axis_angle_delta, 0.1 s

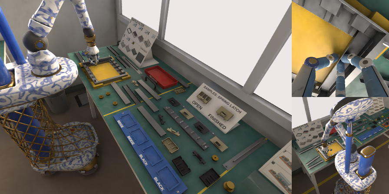R 385 161 17, 3 0 -100, 0 100 0, 6, tips 0 -13 146, 8 5 145, -8 6 146. Base. Camera 89 -990 677, 43 62 -66, 85 -53 6

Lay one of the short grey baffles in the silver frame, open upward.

position: 0.0 0.0 0.0; gripper: 0.9; thumb: 0.0 0.1 0.0; index: 0.2 0.1 0.0; middle: -0.1 0.1 0.0
base: 0.0 0.0 0.0
